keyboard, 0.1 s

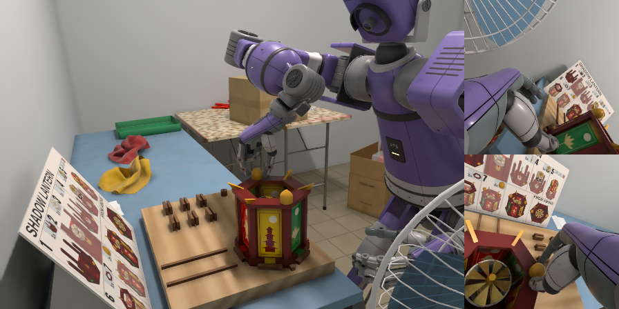R 41 293 732, -1 100 0, -98 0 17, 16, tips 16 25 125, 16 68 125, 7 45 70, -10 42 61. L 229 373 537, -83 7 55, 55 -11 83, 70, tips 15 -4 124, 21 -89 126, 4 -89 125, -12 -90 122. Base. Camera 486, -2 32 95, 100 5 0

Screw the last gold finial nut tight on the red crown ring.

R> x5 thumb -7 4 0 index 5 -3 0 L> x1
